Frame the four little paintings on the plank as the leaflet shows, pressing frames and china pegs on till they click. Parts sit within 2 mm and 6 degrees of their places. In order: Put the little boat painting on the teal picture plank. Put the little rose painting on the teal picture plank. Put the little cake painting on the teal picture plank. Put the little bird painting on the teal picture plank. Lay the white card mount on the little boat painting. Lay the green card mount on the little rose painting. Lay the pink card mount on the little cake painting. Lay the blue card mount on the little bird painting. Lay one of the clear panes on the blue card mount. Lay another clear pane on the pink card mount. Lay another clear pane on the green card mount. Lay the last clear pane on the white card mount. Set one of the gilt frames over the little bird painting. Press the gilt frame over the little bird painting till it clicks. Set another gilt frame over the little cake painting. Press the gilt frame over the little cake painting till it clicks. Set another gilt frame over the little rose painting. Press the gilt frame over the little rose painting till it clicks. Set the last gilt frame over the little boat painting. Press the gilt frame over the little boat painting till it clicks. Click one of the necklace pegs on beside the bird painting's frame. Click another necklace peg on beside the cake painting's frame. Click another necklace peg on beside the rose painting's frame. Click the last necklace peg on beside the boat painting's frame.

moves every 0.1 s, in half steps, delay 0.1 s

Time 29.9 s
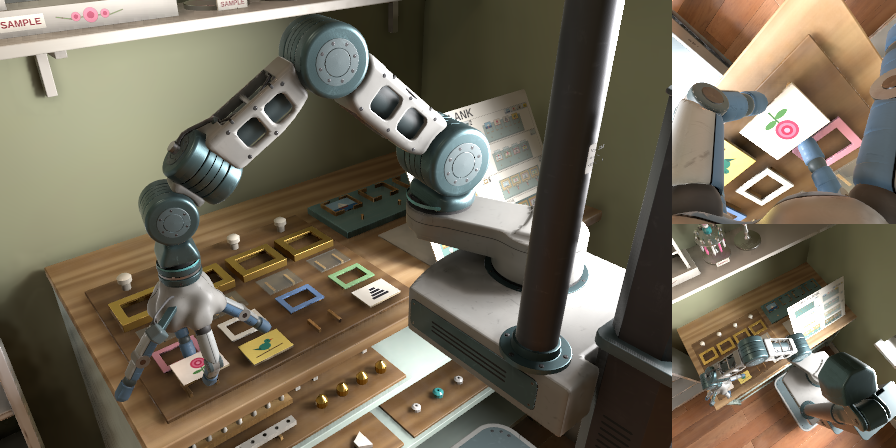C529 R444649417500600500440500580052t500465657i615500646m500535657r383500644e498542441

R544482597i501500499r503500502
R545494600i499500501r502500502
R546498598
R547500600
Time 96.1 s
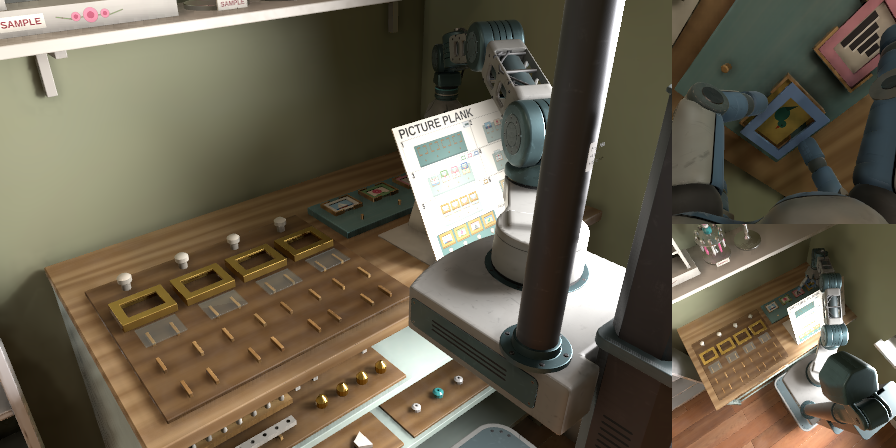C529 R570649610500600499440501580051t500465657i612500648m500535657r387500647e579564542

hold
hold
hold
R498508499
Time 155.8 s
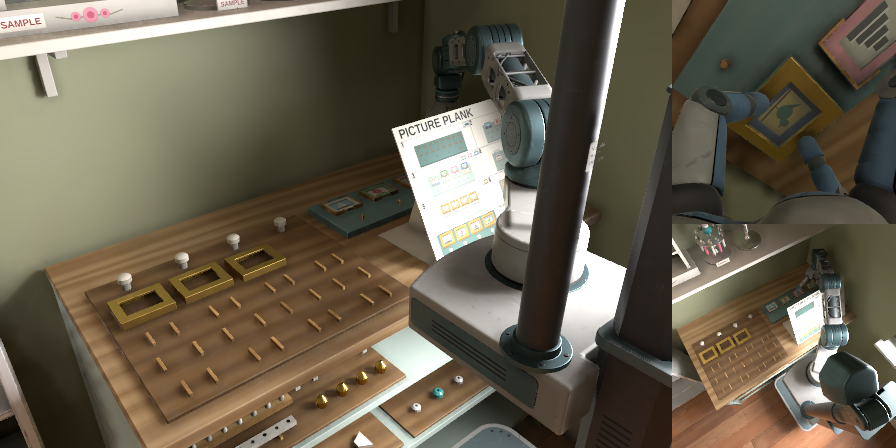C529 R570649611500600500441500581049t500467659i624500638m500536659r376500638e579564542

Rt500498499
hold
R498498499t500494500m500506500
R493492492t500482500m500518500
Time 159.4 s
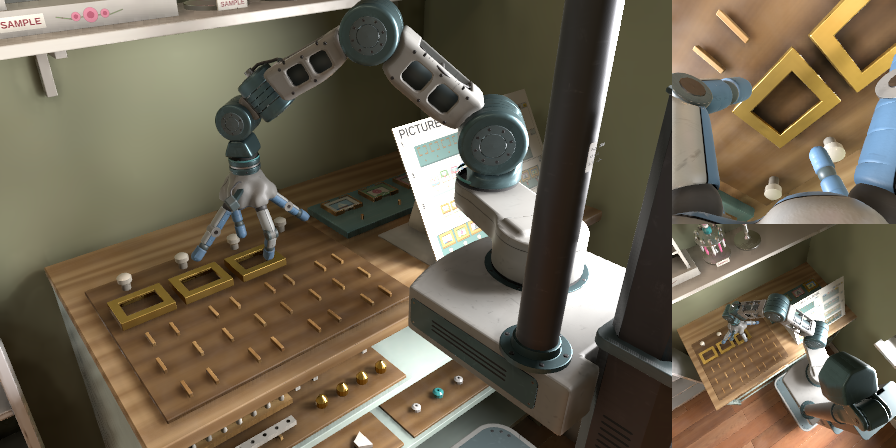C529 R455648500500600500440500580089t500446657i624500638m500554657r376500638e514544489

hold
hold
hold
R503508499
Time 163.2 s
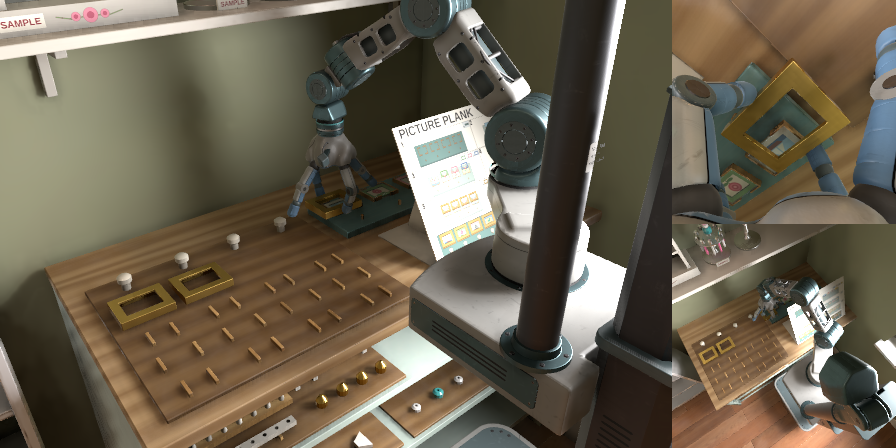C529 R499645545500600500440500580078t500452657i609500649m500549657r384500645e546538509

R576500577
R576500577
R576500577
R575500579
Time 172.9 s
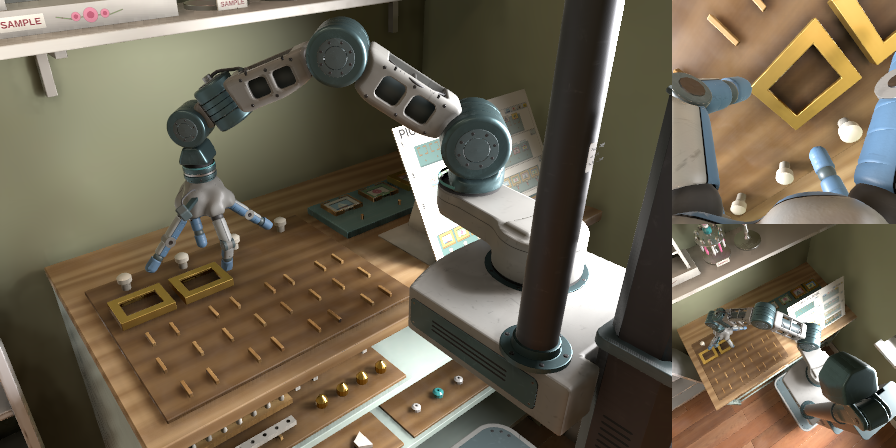C529 R435646487500600500440500580090t500446657i624500639m500554657r376500638e500551481

R483524485
R495516497
hold
R500500500
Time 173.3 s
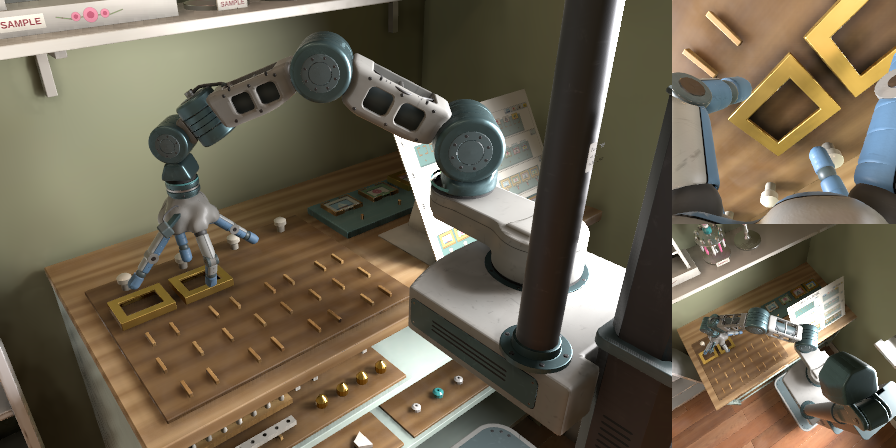C529 R430650483500600500440500580090t500446657i624500639m500554657r376500638e495555478

hold
hold
R503508499
R504516497
R501522498
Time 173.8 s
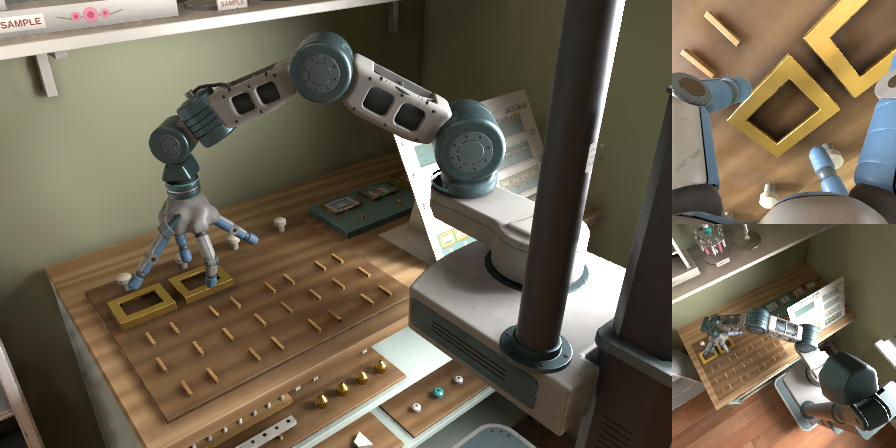C529 R430650482500600500440500580090t500446657i624500639m500554657r376500638e495555478

R500522500
R500520500
R500514500
R500508500
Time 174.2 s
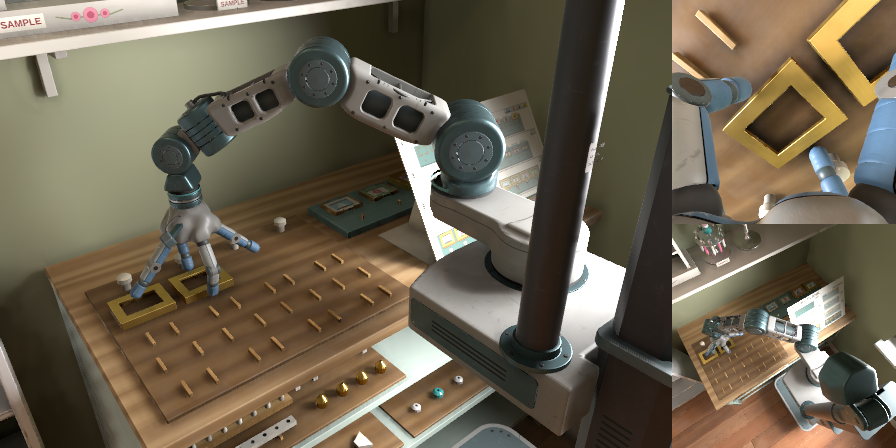C529 R430655482500600500440500580090t500446657i624500639m500554657r376500638e494558478

hold
hold
hold
Rt500505500m500495500
hold
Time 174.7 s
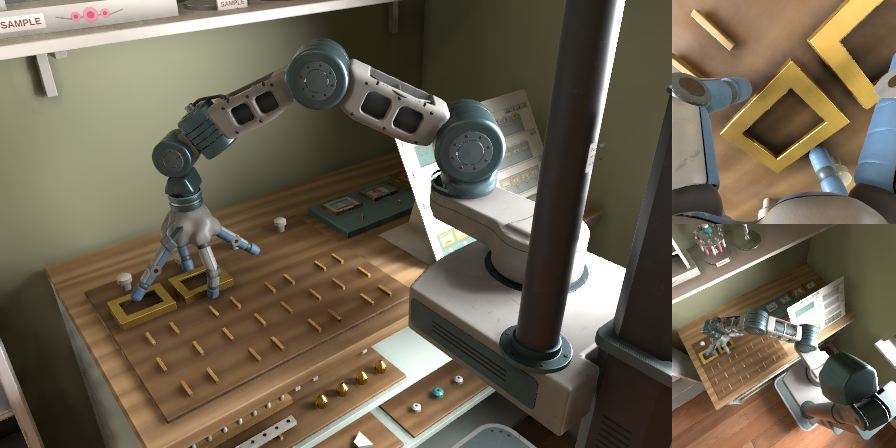C529 R430656482500600500440500580088t500447657i624500639m500554657r376500638e494558478

Rt500505500m500495500
Rt500504500m500495500
Rr501500501
Rt500503499i497500503m500495499r504500503
Rt500504499i495500504m500494499r505500505
Ri494500505r506500505
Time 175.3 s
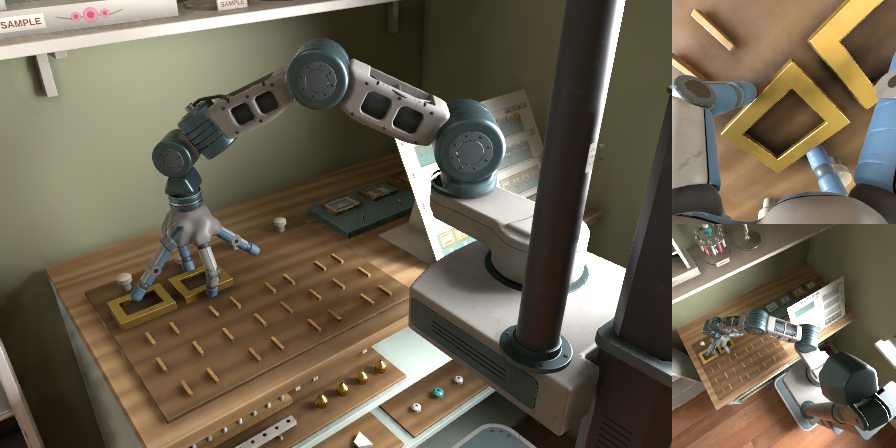C529 R430656482500600500440500580079t500451657i622500640m500549657r378500640e494558478

Ri495500504r507500505
Ri493500505r505500504
R500492500i494500505r506500504
R500480500i494500504r506500504
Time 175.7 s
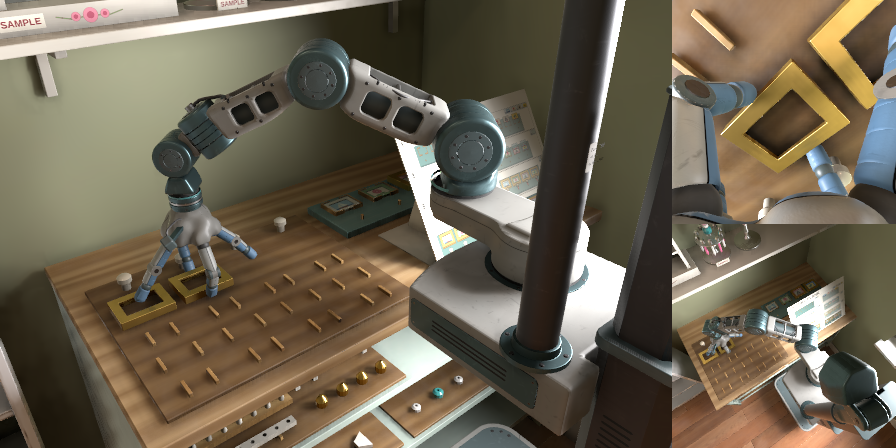C529 R430656482500600500440500580078t500452657i615500646m500549657r385500646e494557478

R509464509
R524450523i499500500
R543452543i498500501e547464527
R562468561e557470539
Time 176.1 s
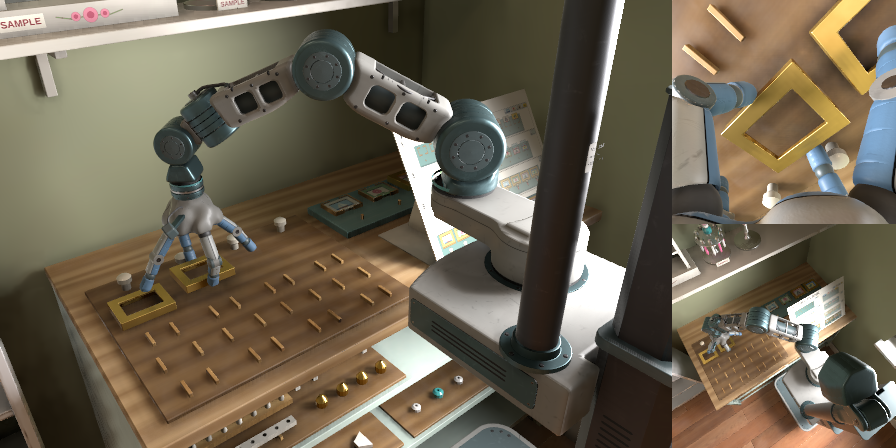C529 R432649484500600500440500580078t500452657i610500649m500549657r390500649e497553479

R573484575
R578494578
R578498578
R578500578
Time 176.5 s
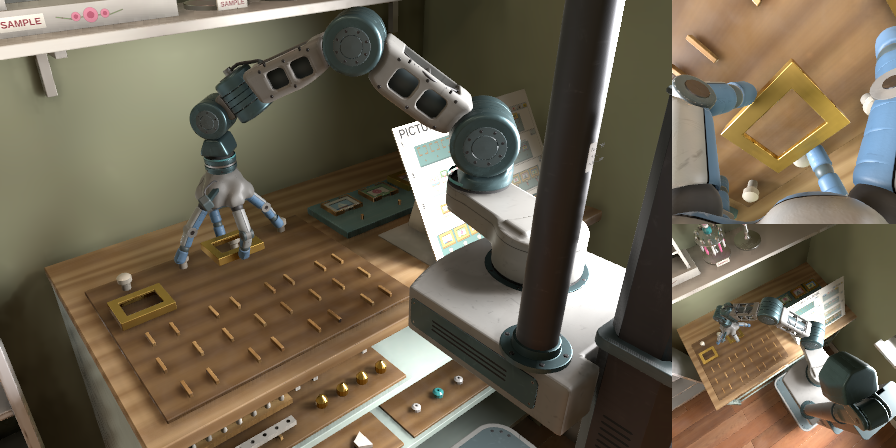C529 R449645501500600500440500580078t500452657i609500649m500549657r391500649e513545490

R578500578
R578500578
R576498577
R575498579
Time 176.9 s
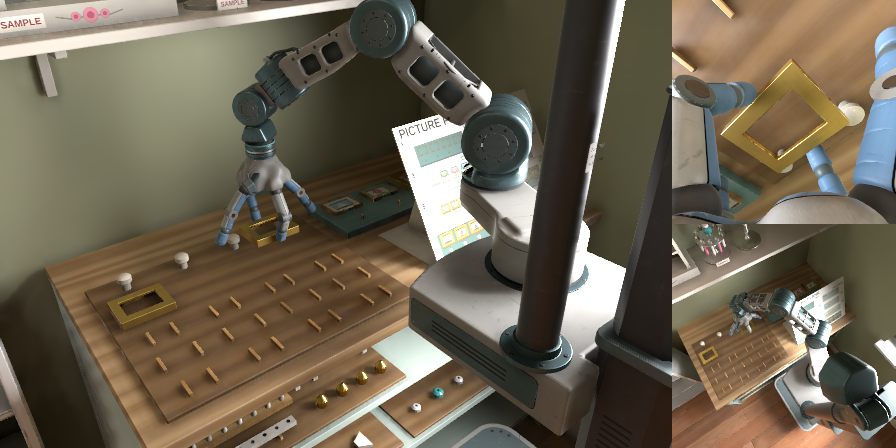C529 R465645518500600500440500580078t500452657i609500649m500549657r391500649e525541498

R575500579
R578500578e554498535
R578500578
R578500578501502498500
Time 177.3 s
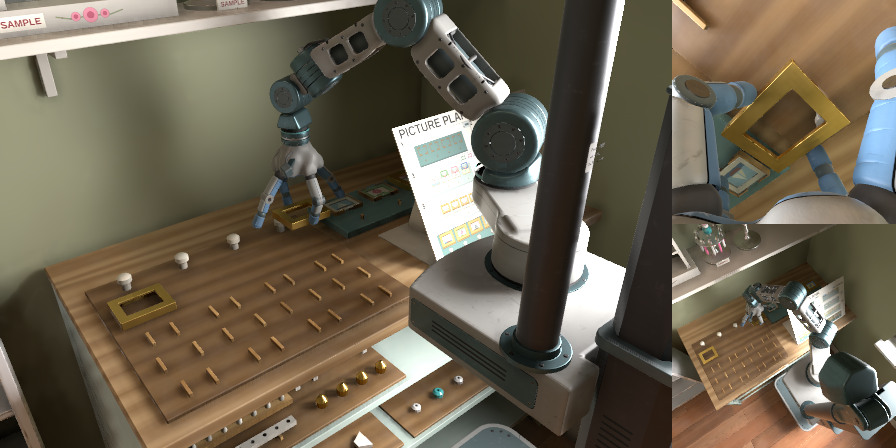C529 R482645534500600500440500580078t500452657i609500649m500549657r391500649e536540506

R576500577
R578500578
R578498578
R576498577
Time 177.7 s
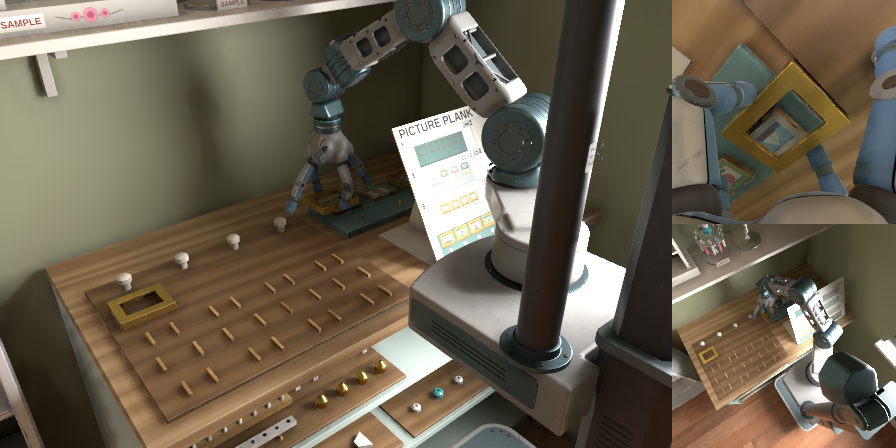C529 R496645549500600500441500580078t500452657i609500649m500549657r391500649e543540511

R576500577
R578502578
R573506573
R563514566e535524533
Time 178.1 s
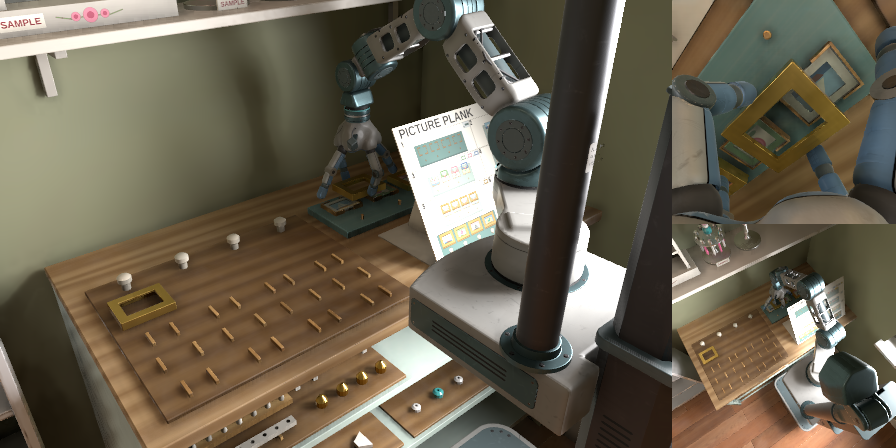C529 R515645567500600500441500580078t500452657i609500649m500549657r391500649e554542520

R546522547
R525526526
R507520508
hold
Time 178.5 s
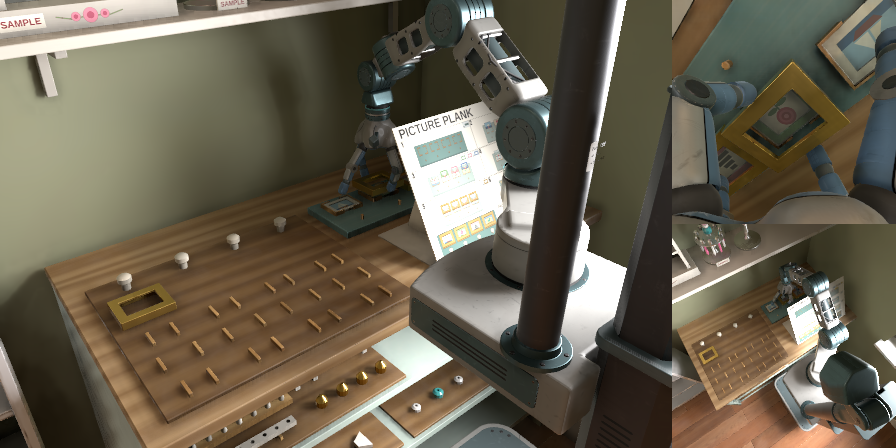C529 R523649576500600500441500580078t500452657i609500649m500549657r391500649e557546524

R500502500
hold
hold
hold
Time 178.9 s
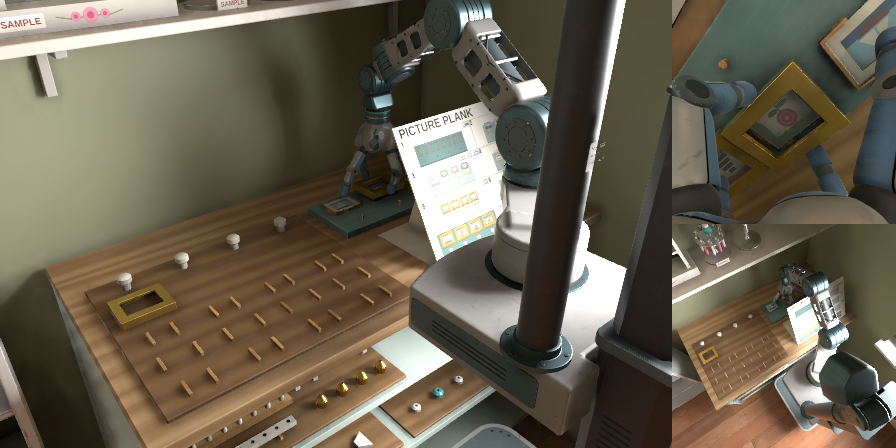C529 R523650576501600500441500580078t500452657i609500649m500549657r391500649e556547525

R501502498
R501504498
R500508500
R500512500499500502500
R500512500
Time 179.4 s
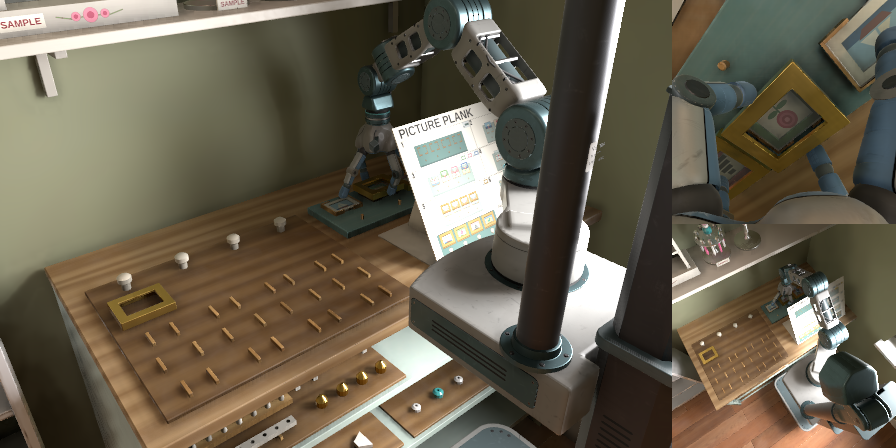C529 R523652576500600500441500580078t500452657i609500649m500549657r391500649e556548525

R502510501
hold
hold
hold
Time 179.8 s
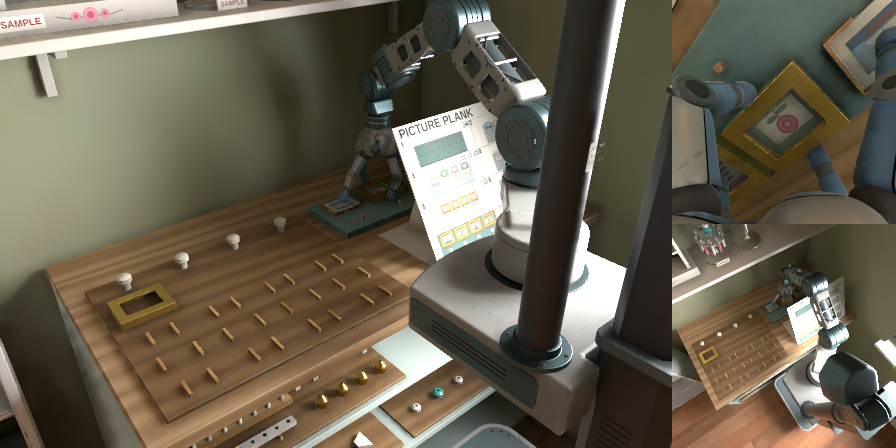C529 R523653576500600500441500580078t500452657i609500649m500549657r391500649e556548526

R500500500t500503500m500495499
Rt500501500m500498500
Rt500499500m500501500
Rt500497500m500503500
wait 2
R500498500t500499500i507500495m500501500r493500496
R500492500i511500493r490500493
R500482500t500499500i511500492r489500492
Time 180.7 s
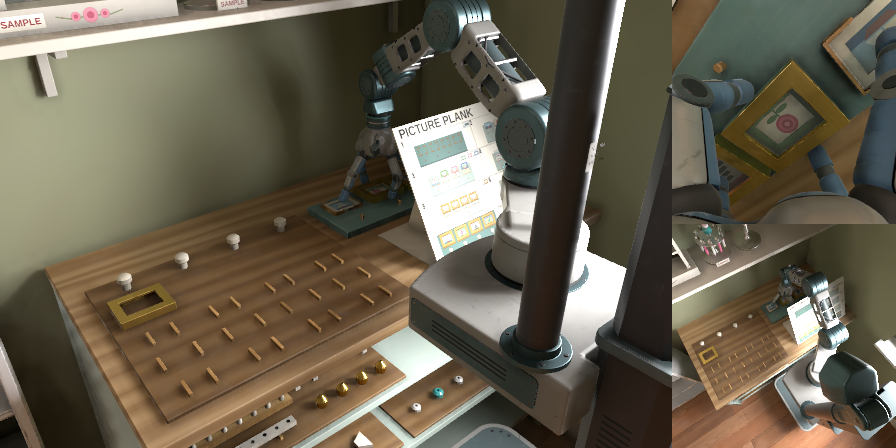C529 R523653576500600500441500580084t500448657i610500649m500552657r389500648e556548526

R500478500i508500493r492500493
R500480500i505500496
R500488500i503500497r497500497
Ri502500498
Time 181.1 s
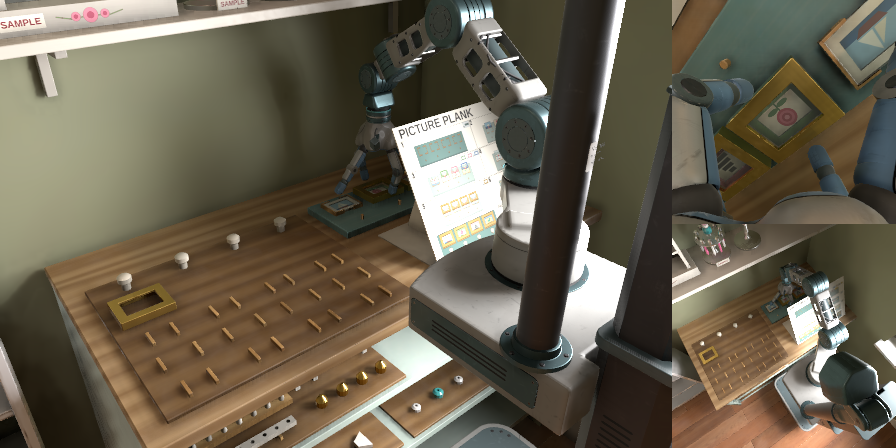C529 R523649576500600500441500580085t500448657i622500640m500552657r378500640e557546525

hold
hold
Rt500518500m500487500
hold
Rm500487500
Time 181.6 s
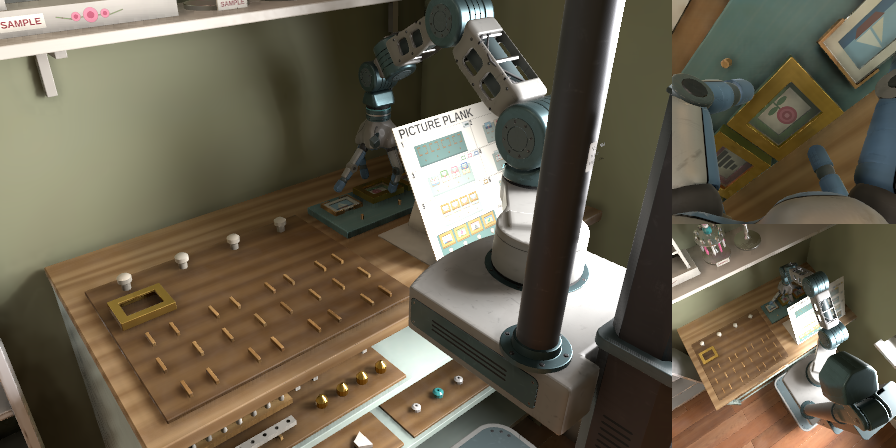C529 R523649576500600500441500580078t500452658i624500639m500549657r377500639e557546524

Rt500504500m500492500
Rm500495500
hold
hold
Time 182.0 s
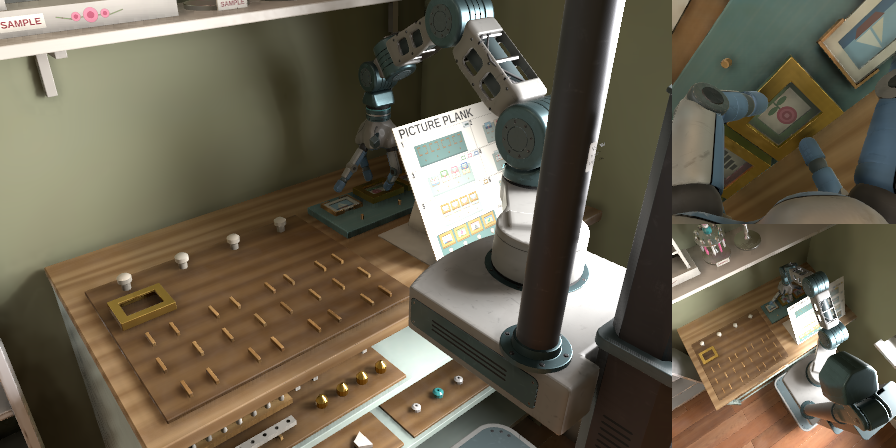C529 R523649576500600500441500580052t500465657i624500638m500536657r377500639e557546524

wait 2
R500504500
R500508500
R500514500
R498518499
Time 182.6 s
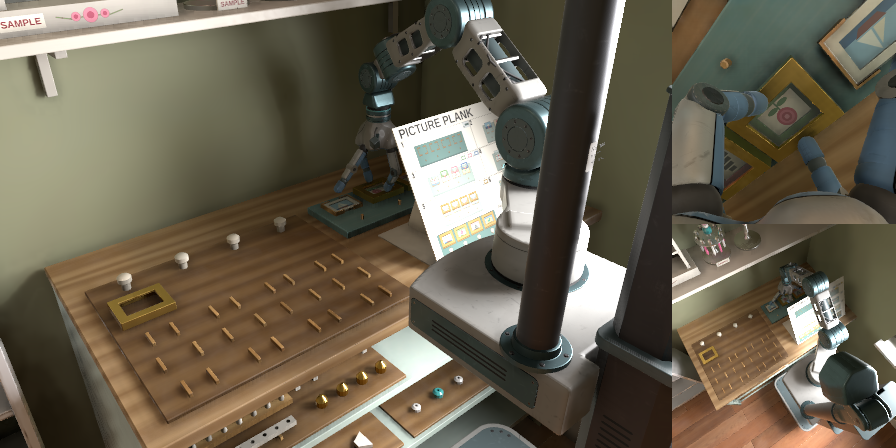C529 R523650576500600500441500580051t500465657i624500638m500535657r377500639e557546525

R500524500
R500528500m500500501
R500528500t500501501m500500502
R500524500t500502502
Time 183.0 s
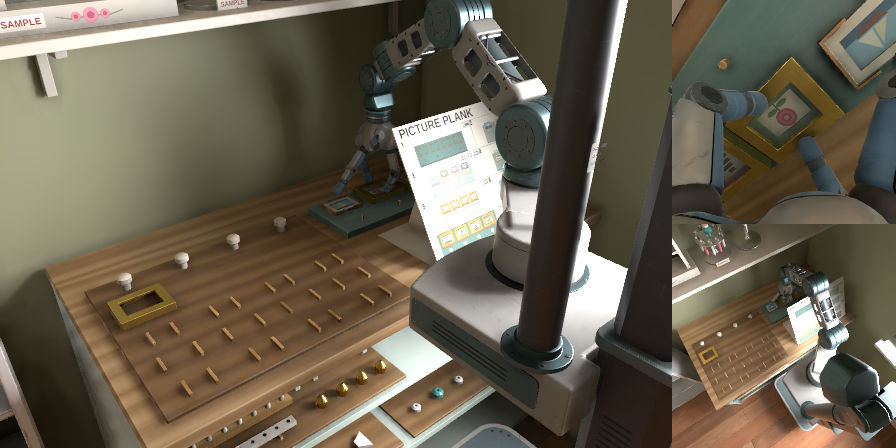C529 R523650576500600500441500581051t500464657i624500638m500534657r377500639e556547525

R500504500t500503502m500501503
R500484500t500504502m500502503
R500480500t500500499m500501499
Rm500500498
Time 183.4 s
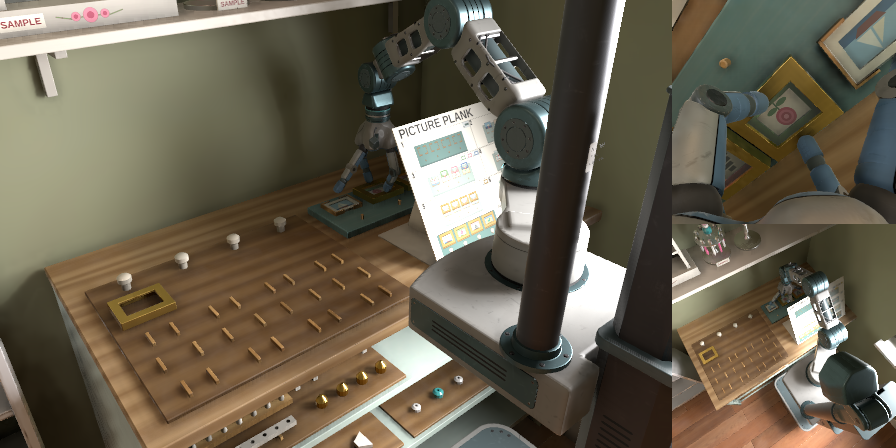C529 R523649576500600500441500580049t500467659i624500638m500535659r377500639e557546525

hold
hold
R493494492t500495500m500505500
R484488483t500483500m500517500
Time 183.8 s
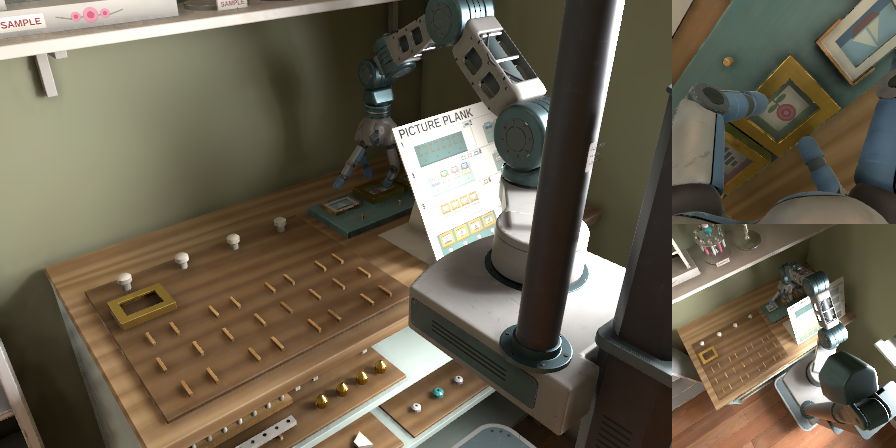C529 R523647576500600500441500581051t500465658i624500638m500535657r377500639e557545524

R464488465t500481500m500519500
R447492450
R431496436
R424498428t500499500
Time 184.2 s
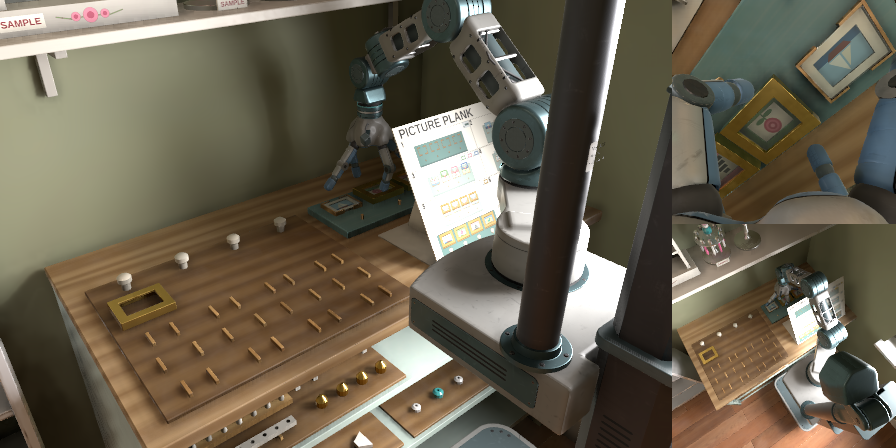C529 R516645569500600500441500581086t500447658i624500638m500552658r377500639e554543520

R421498424
R420500426e458498468
R420500426e458500468
R421500424e456500467
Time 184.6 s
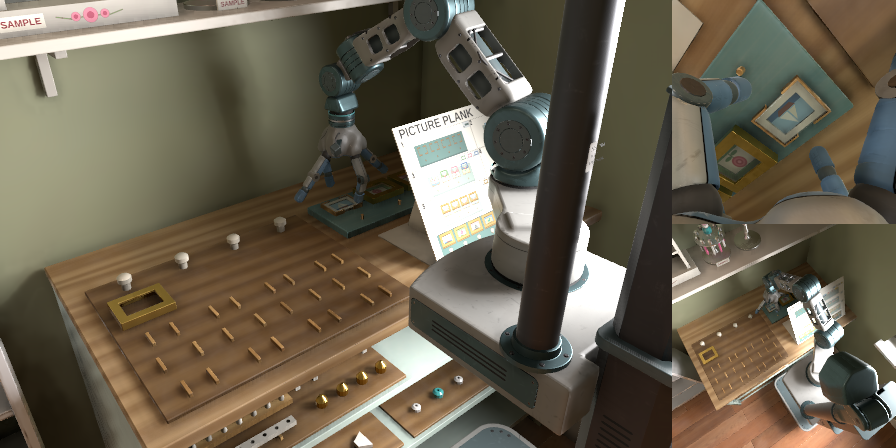C529 R499645554500600500441500581090t500446658i624500638m500554657r377500639e545541513

R421500424e453502468
R421500424e450506469
R420500426e450508469
R421500424
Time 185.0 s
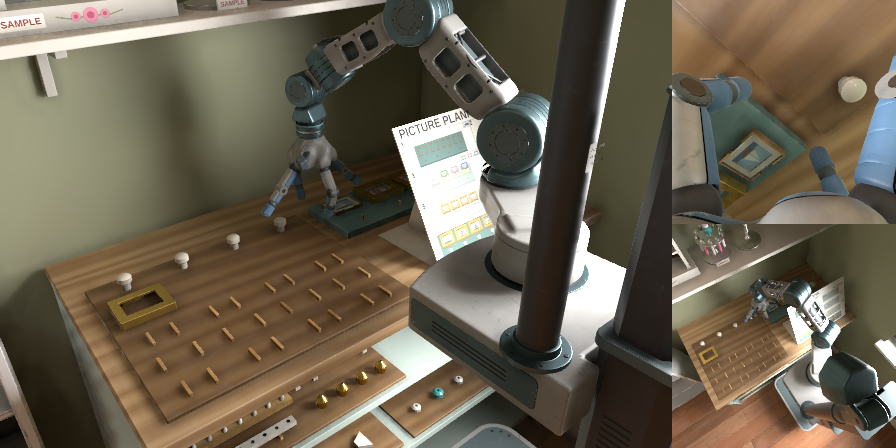C529 R483645538500600500441500581090t500446658i624500638m500554657r377500639e535541506

R421500424
R421500424500498500500
R420500426
R420500426
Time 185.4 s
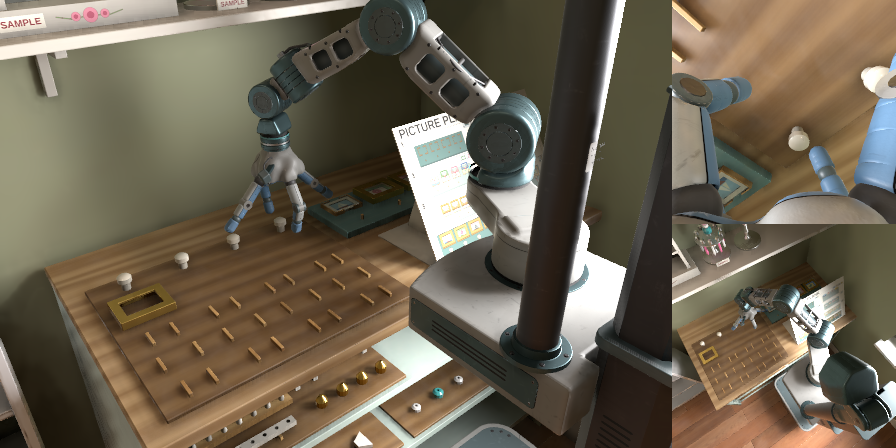C529 R466645521500600500440500580090t500446658i624500638m500554657r377500639e523543499

R420500426
R421500424
R421500424
R420500426
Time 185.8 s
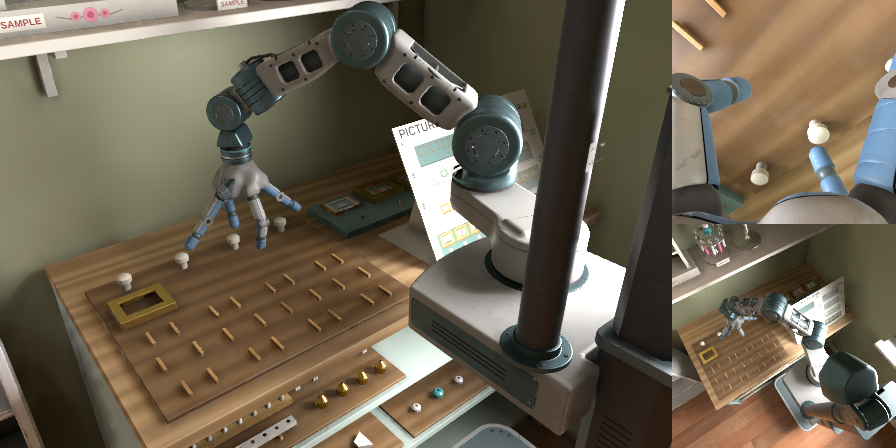C529 R448645505500600500440500580090t500446658i624500638m500554657r377500639e511547490

R420500426e442534459
R421500424e443538457
R423500425
R420502426
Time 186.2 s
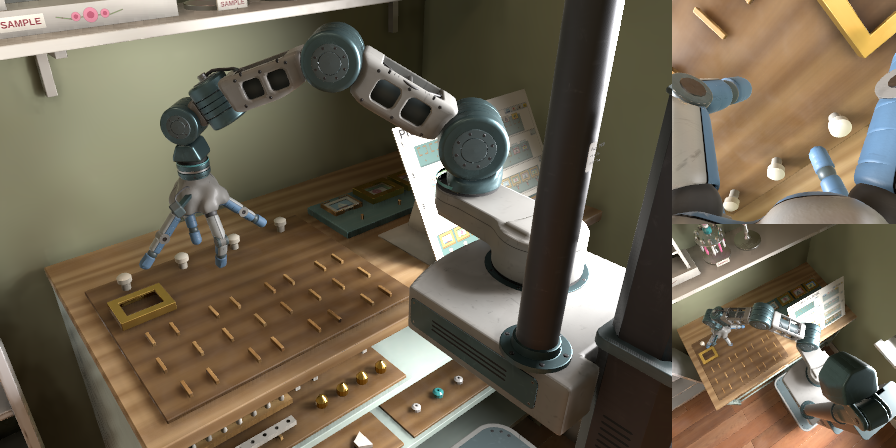C529 R431645489501600500440500580090t500446658i624500638m500554657r377500639e498553481

R419502425
R422502427
R430508433
R441516443
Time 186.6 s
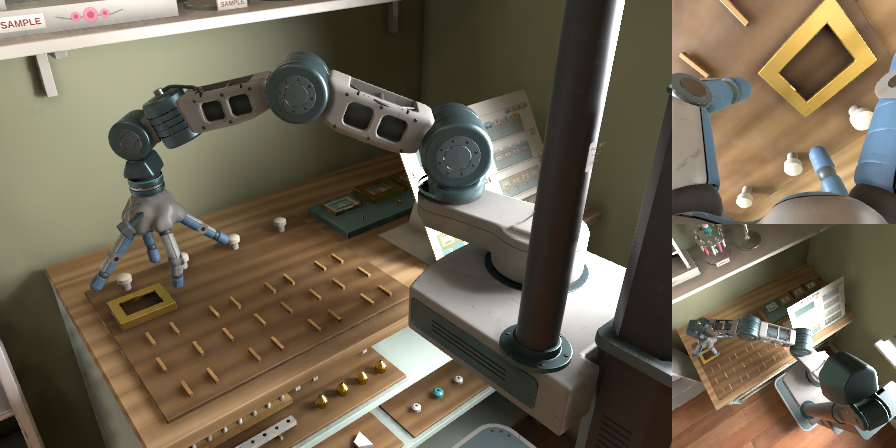C529 R413645471501600500440500580090t500446658i624500638m500554657r377500639e481565467

R460522463
R482524482
R495516497
hold
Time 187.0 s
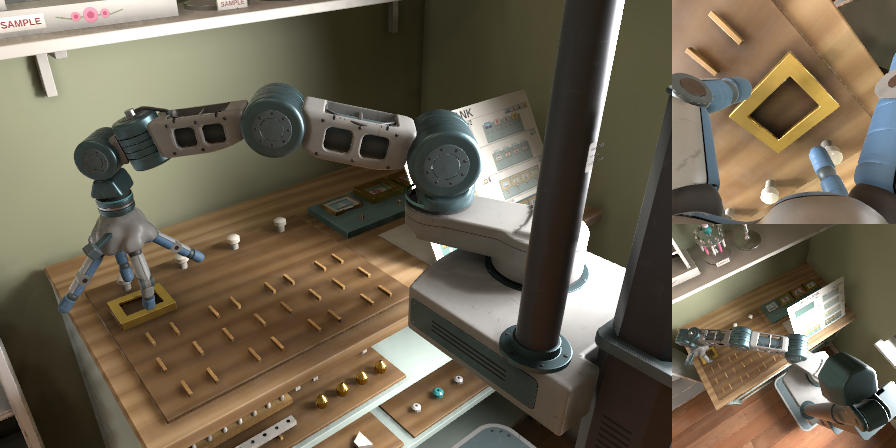C529 R406650464500600500440500580090t500446658i624500638m500554657r377500639e476572462

hold
hold
R503508499
R504516497
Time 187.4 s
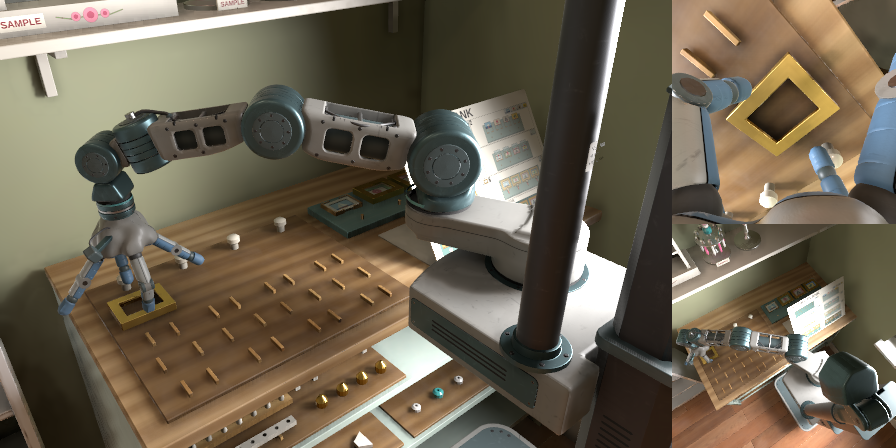C529 R405650465500600500440500580090t500446658i624500638m500554657r377500639e476572462

R504522497
R501522498
R500520500
R500514500
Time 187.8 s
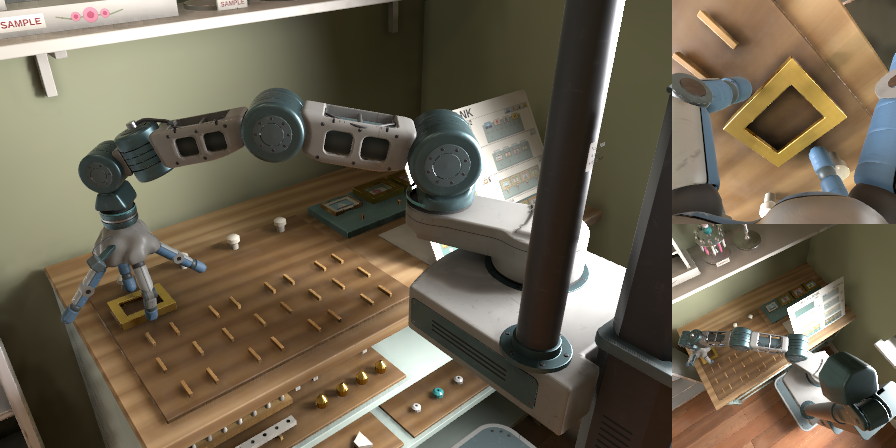C529 R406655464500600500440500580090t500446658i624500638m500554657r377500639e476573462

R500508500
hold
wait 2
Rt500505500m500495500
hold
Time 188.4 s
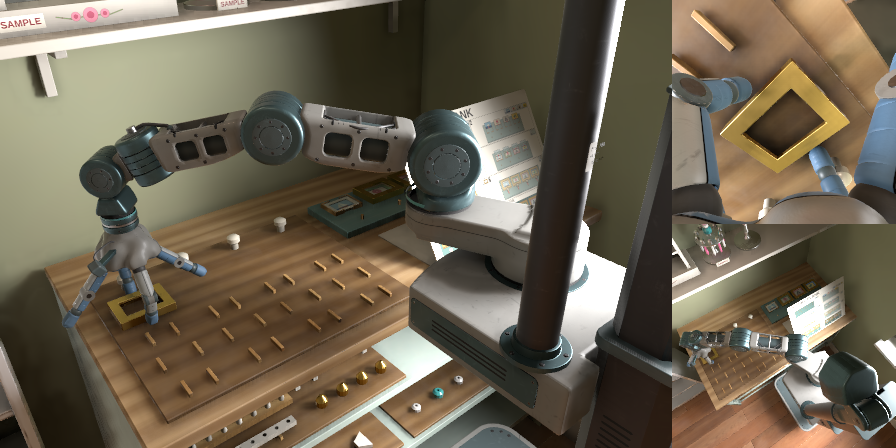C529 R406656464500600500440500580090t500446658i624500638m500554657r377500639e476574462

Rt500505500m500495500
Rt500504500m500495500
Rt500504499i499500501m500495499
Ri496500503m500494499r503500503
Rt500504499i495500505m500493499r505500504
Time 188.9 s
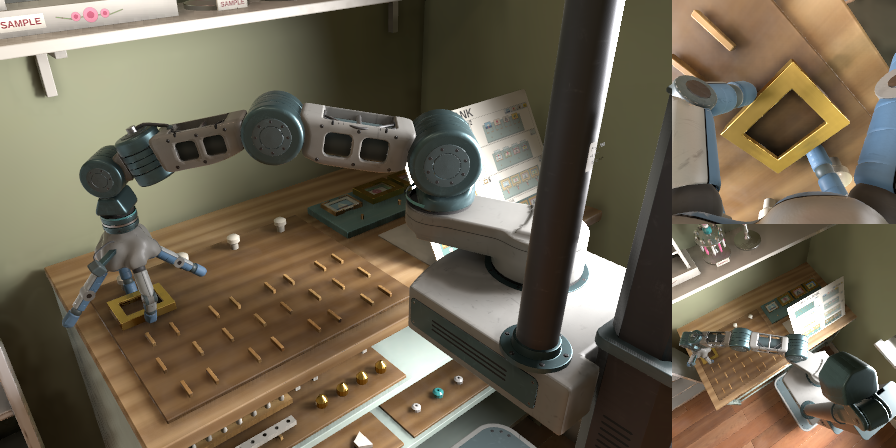C529 R406656464500600500440500580079t500452657i623500639m500549657r377500639e476574462

Ri494500505r506500505
Ri493500505m500494499r505500504
Ri495500504r507500505
R500496500i495500504
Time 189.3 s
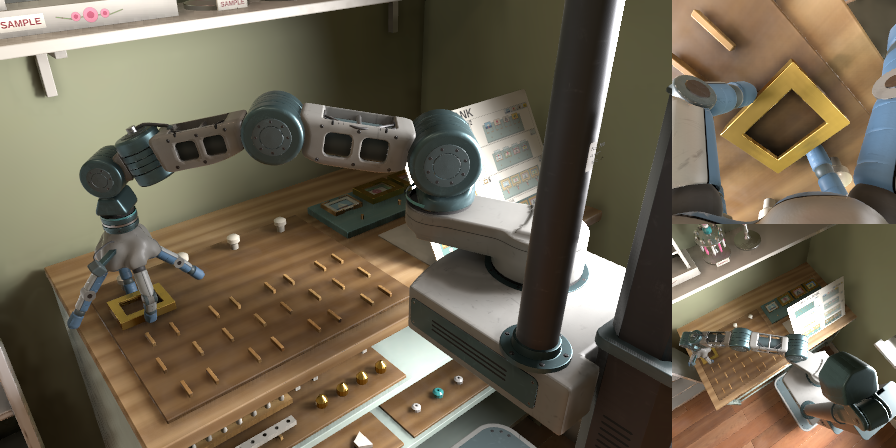C529 R406656464500600500440500580078t500452657i615500645m500549657r383500644e476574462

R500486500i495500503r506500504
R503472504i498500501r504500503
R516456517e520472519
R534448534i498500501r502500501
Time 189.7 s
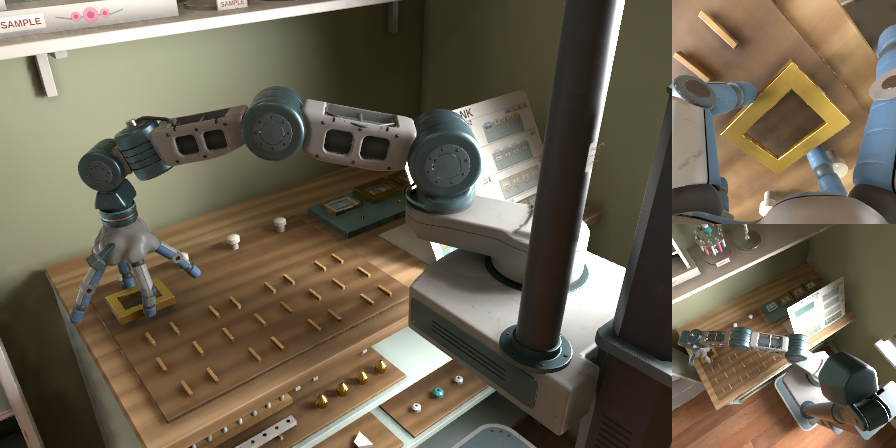C529 R406652465500600500440500580078t500452657i611500648m500549657r389500649e476572462

R555458556
R571476570
R578490578
R578496578
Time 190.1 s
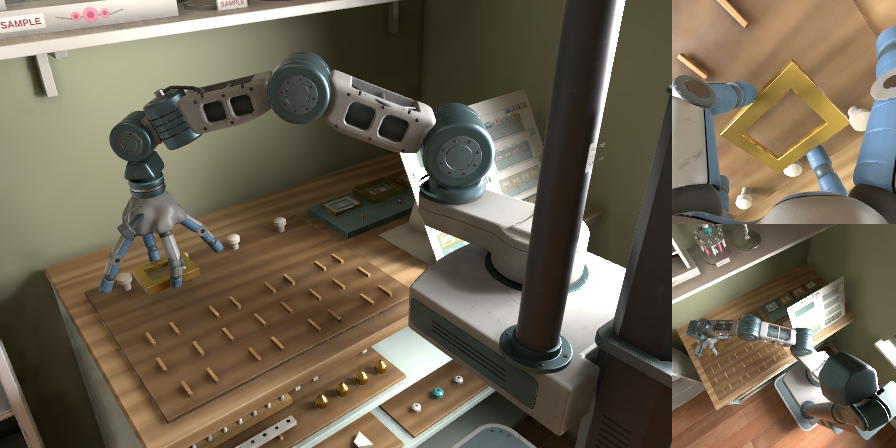C529 R418645477499600500440499580078t500452657i609500649m500549657r391500649e486561471

R578500578
R578500578
R577500580
R578498578e560478547
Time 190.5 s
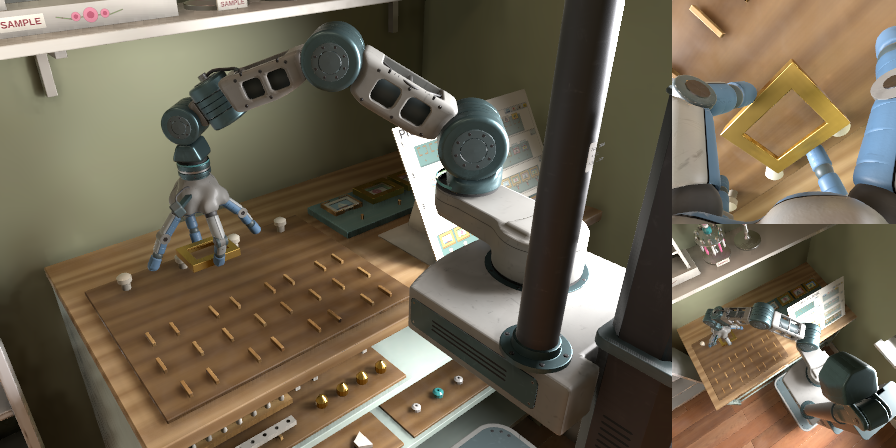C529 R435645494499600500440500580078t500452657i609500649m500549657r391500649e499552483

R578498578
R577498580
R578500578
R578500578
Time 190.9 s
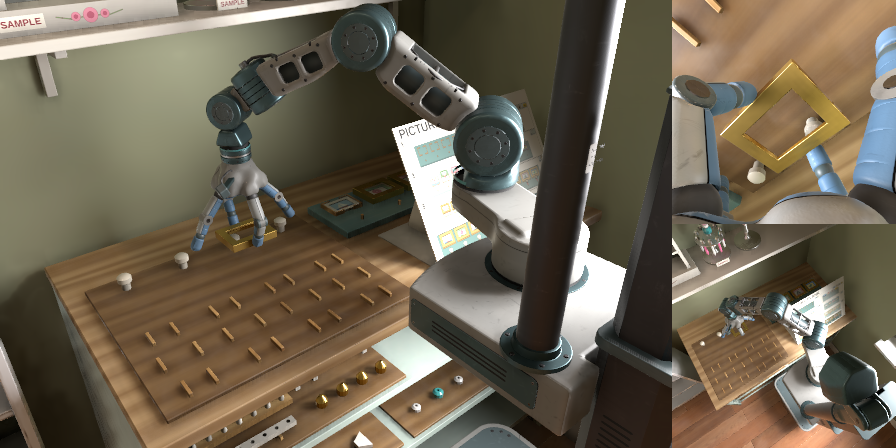C529 R454645512500600500440500580078t500452657i609500649m500549657r391500649e515546494

R578500578
R577500580
R577500580
R577498580
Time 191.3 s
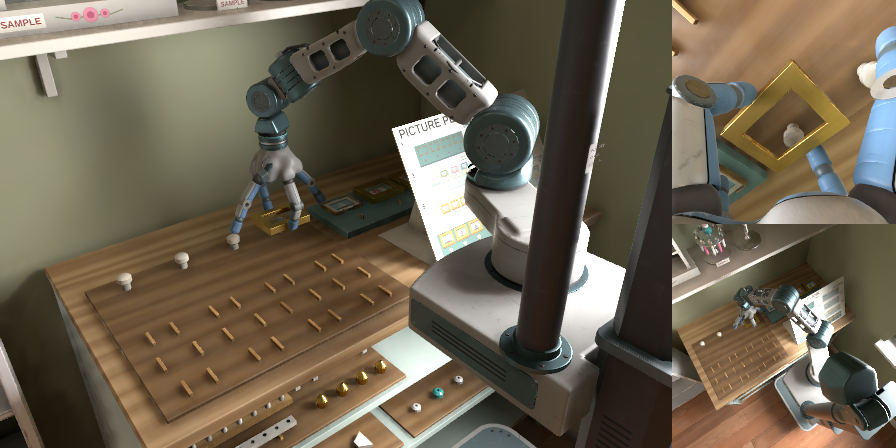C529 R468645527500600500440500580078t500452657i609500649m500549657r391500649e524543500

R578498578501502498500e552498534
R576500577
R578502578
R576504577
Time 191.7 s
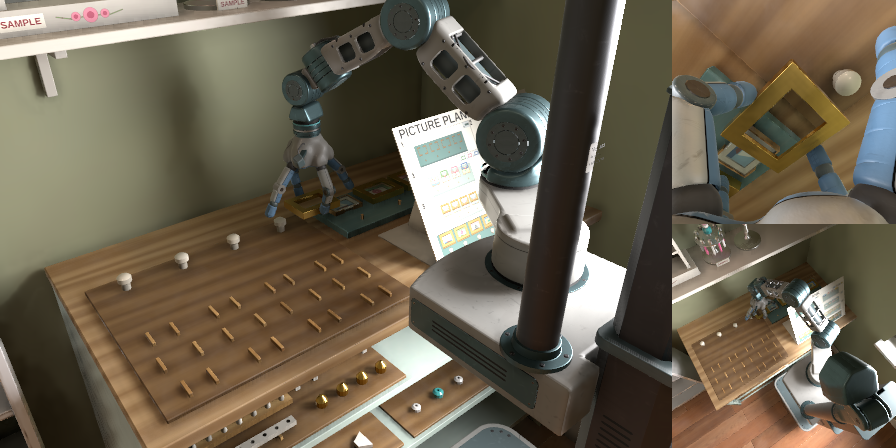C529 R487645546500600500441500580078t500452657i609500649m500549657r391500649e537542510

R569508569
R558516559
R537522538
R516526517
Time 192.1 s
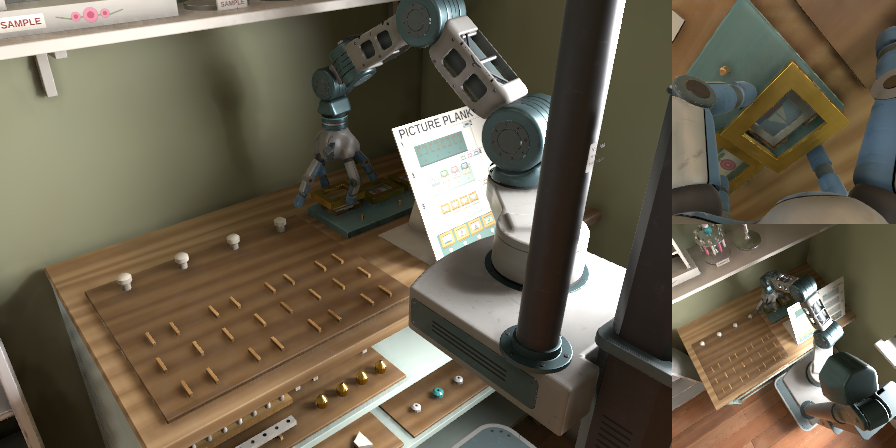C529 R499648558500600500441500580078t500452657i609500649m500549657r391500649e543544516

hold
R500506500
hold
hold
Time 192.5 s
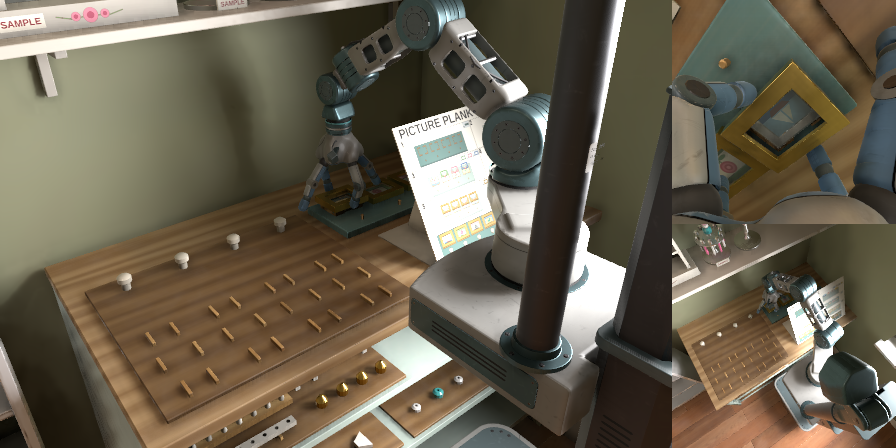C529 R500650559500600500441500581078t500452657i609500649m500549657r391500649e543545517

R498502499
R499504497
R501508498
R500512500
R500512500
